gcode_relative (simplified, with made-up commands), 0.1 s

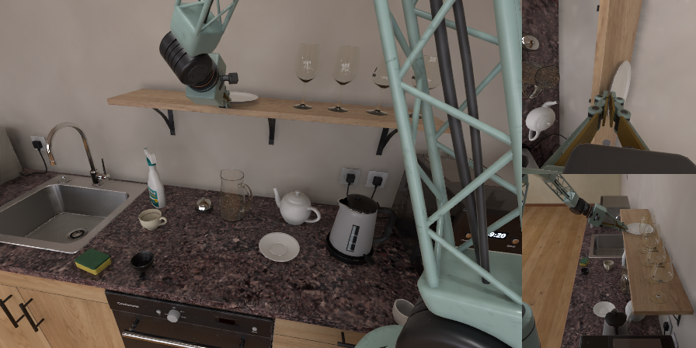R 519 -670 523, 0 -89 -45, 0 -45 89, 3. Base. Camera 272 209 714, 11 -88 -46, -99 -15 5

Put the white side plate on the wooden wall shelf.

G91 G1 X0.0 Y0.0 Z0.0 A0.0 B0.0 C0.0 S0.0
